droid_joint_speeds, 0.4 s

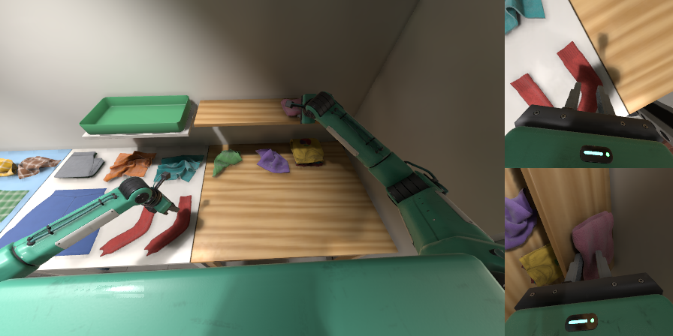R joints 53 36 -47 91 26 -66 -49, 801 -258 346, 79 0 -61, 61 0 79, 27. L joints 17 61 -42 117 55 -70 3, 462 318 123, 18 -17 -97, -65 -76 1, 31. Torso joints 808. Base. Head -3 52. Camera 131 -3 792, 62 -3 -79, -5 -100 0

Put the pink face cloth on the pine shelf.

[-0.07, 0.09, 0.02, 0.21, -0.02, -0.08, 0.07, 0.74, 0.00, 0.00, 0.00, 0.00, 0.00, 0.00, 0.00, 0.72, 0.000, 0.000, 0.000, 0.000, 0.00, 0.00]
